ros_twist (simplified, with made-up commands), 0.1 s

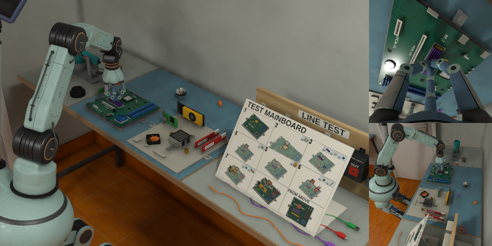R 463 219 38, 0 0 -100, 100 0 0, 0, tips 0 -7 147, 7 4 147, -7 4 147. Base. Camera -658 -1385 1148, 58 61 -54, 72 -69 0

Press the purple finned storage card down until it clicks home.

twist: {linear: {x: -0.002, y: 0.004, z: -0.041}, angular: {x: 0.00, y: 0.00, z: 0.00}}
gripper: {position: 0.000}
thumb: {thumb_x: 0.000, thumb_y: 0.012, thumb_z: -0.005}
index: {index_x: -0.015, index_y: -0.009, index_z: -0.007}
middle: {middle_x: 0.010, middle_y: -0.009, middle_z: -0.007}
cmd_vel: {linear: {x: 0.000, y: 0.000}, angular: {z: 0.00}}
